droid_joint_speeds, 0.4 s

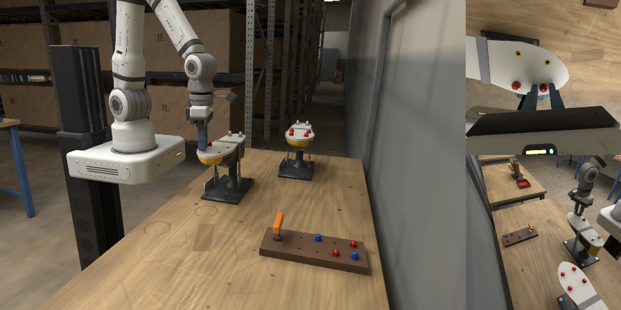R joints 17 4 139 0 37 150, 367 -94 196, 0 0 -100, 22 -97 0, 22. Torso joints 524. Camera 717 -894 442, -29 91 -30, 95 31 0

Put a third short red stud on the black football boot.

[0.00, -0.10, -0.05, 0.00, 0.16, 0.00, 0.80, 0.000]
